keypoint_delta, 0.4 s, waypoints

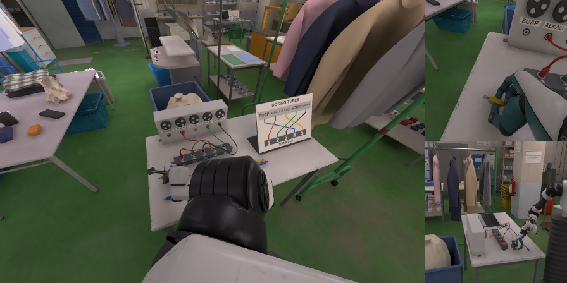R -249 671 373, -44 89 -12, -18 5 98, 2, tips 18 34 106, 18 58 106, 6 44 66, -10 40 59, -22 41 53. Base. Head -76 46. Camera 1512, 1 72 69, 100 -1 0

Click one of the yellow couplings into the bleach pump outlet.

R500477500499500504500500496t501509495i502492496m500501497r500501497l500501498 B500500500
